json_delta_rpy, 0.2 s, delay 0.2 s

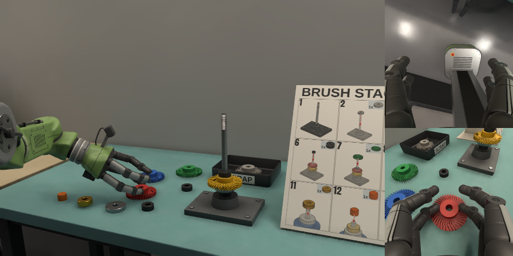R 585 -329 38, 14 -86 -49, -99 -16 0, 32, tips 18 -24 147, 18 25 147, -18 25 147, -18 -25 147. L 346 178 166, 0 0 -100, 0 -100 0, 126, tips 18 74 147, 18 -74 147, -18 -74 147, -18 74 147. Base. Camera -233 -551 360, 97 11 -23, 11 -99 -4

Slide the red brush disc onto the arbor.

{"right": {"grip": 0.11, "thumb": {"thumb_x": 0.0, "thumb_y": 6.3, "thumb_z": -1.2}, "index": {"index_x": 0.0, "index_y": -10.3, "index_z": -2.2}, "middle": {"middle_x": 0.0, "middle_y": -10.6, "middle_z": -2.4}, "ring": {"ring_x": 0.0, "ring_y": 10.9, "ring_z": -2.4}}}
